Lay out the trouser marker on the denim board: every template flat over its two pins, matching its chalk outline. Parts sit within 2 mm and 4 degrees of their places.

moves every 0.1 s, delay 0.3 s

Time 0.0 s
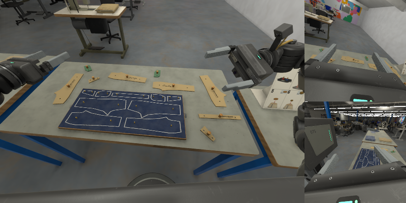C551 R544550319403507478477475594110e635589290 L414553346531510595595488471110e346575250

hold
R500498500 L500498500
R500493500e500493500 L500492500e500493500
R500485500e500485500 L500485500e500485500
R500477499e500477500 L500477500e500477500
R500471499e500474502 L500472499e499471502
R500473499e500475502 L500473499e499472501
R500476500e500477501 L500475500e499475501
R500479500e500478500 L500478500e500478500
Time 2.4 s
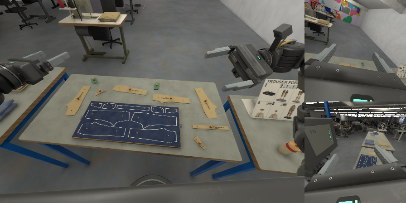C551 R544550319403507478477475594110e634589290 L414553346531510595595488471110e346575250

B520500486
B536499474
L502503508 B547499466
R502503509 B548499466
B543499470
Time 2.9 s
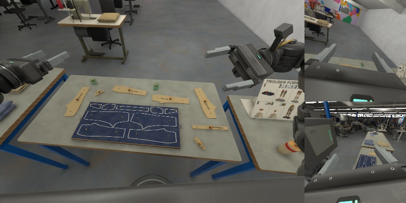C550 R544549319403507478477474594110e636589294 L414552347531509595595488471110e346575257

B528499479
L499496491
R499497492
hold
hold
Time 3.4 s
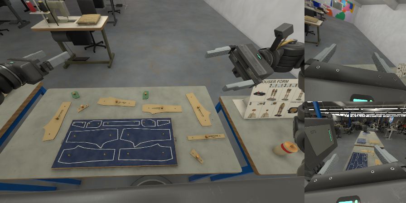C551 R544550319403507478477476594110e634589288 L414554346531510595595487471110e345575248

hold
hold
hold
hold
hold
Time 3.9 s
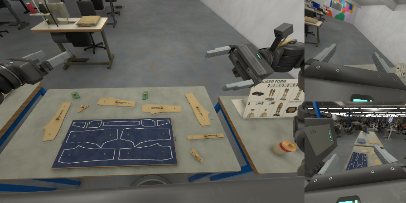C551 R544550319403507478477475594110e635589290 L414553346531510595595487471110e346575250

hold
hold
L493513501498502501460
L485527499497504502460
L476541498495507503460
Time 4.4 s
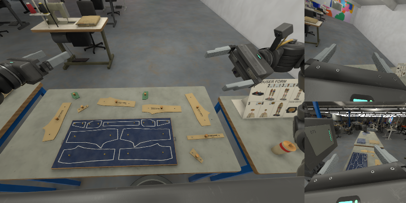C551 R544550319403507478477475594110e635589291 L414553346531510595595488471110e346575250

L470548498494508504500
L467552499493509505460
L468552499493509505460
L469552499492509506465
L469552498492509506500
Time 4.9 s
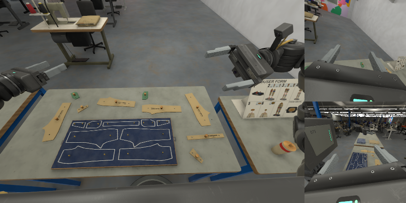C551 R545550319403507478477475594110e635589291 L405569346539518590592489463073e348585235

L468552498492509506500
L468552498493509506500
L467553499493509507500e497493503
L468552499493508507500
L468552498493508507500
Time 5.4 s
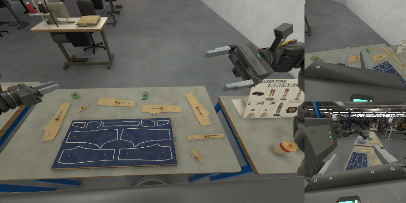C551 R544550319403507478477475594110e634589291 L389594345550533580586492450031e348587229

L467551498493508508500
L467551498493509508500
L467552498493509508500
L467552498493508508500
L467551498493508509500
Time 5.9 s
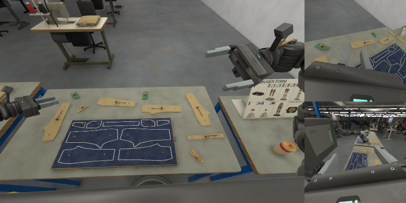C551 R544550319403507478477475594110e634589291 L374620344556547568578496438031e346582236

L467545498494508509500
L467537498494508509500
L471528498494507508500
L476521498495506507500
L483516499496505506500
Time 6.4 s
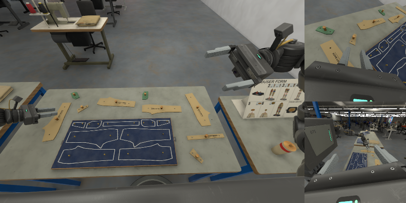C551 R544550319403507478477475594110e635589291 L358643343558561554569498428031e349581256

L487513499498503505500
L492507500
L496504499
hold
hold
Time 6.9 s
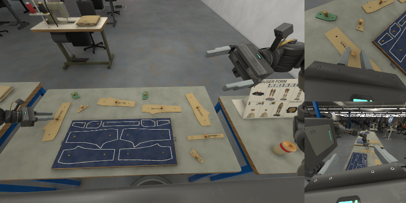C551 R544550319403507478477475594110e634589290 L348652342556569546563500422031e355577274

hold
L504507501499500500500e501503498
L507514502e500506498
L508516503e502508499
L505514503e503507501
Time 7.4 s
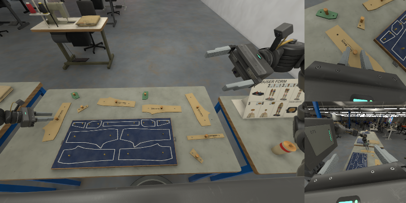C551 R544550319403507478477475594110e634589290 L348652343556569546563500422031e355577275

L503510502e502505501
L502506502e500502500
Le499500499
hold
hold
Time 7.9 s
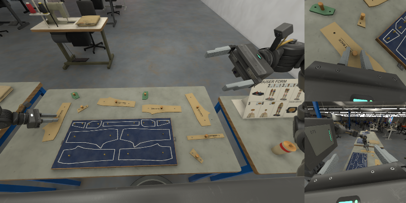C551 R544550319403507478477475594110e635589290 L350659344556570545563499422031e356580275

L500500500500500500469
hold
L500500500e498499498
Le498499497
hold
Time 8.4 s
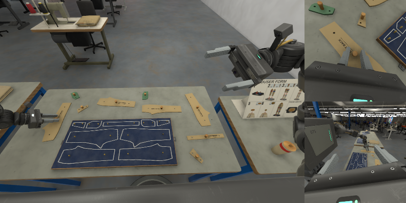C551 R544550319403507478477475594110e635589290 L351659344556570545563499422024e356580275

hold
hold
hold
R494504510497503500460 L501488500
R488510520493507499460 L503477499e484485478
R481516532489512498460 L509470496500498500500
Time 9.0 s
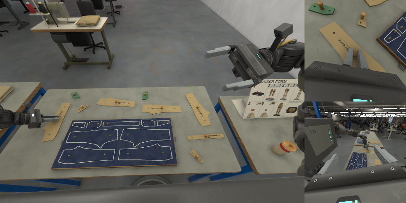C551 R544550319403507478477475594110e635589290 L351659344556570545563499422014e356580274

R477520538487514498460 L516471493500496500500
R475524540486516498460 L523473490500494500500
R476526540486516497468 L529476488501493499500
R478529540485516497500 L533485487501492499500
R479530539485516497500 L533492488501491499500
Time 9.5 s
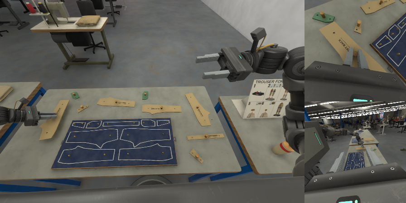C551 R536557334400507494494492599049e629593294 L356648342553571547567500425014e347573257

R479532536485516497500 L531498489500490499500
R479533534486516496500 L530499489500489499500
R480536533486516495500 L530500488500489500500
R482536531486516495500 L528499488500489500500
R483538529486517495500e478514506 L527500489500489500500
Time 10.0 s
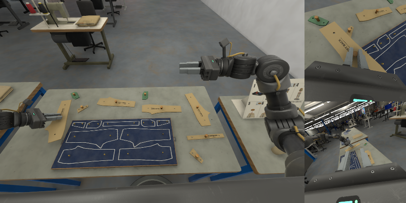C551 R525572352403514517520516597031e620599298 L371644336545570555578499437014e342567241

R484540527486517495500e477515505 L526500489500488500500
R485540524487516495500 L525500490501488499500
R486541523487517494500 L524500490500487499500
R487542520488517494500 L523500490500487500500
R489542518488517493500 L523499491500486500500
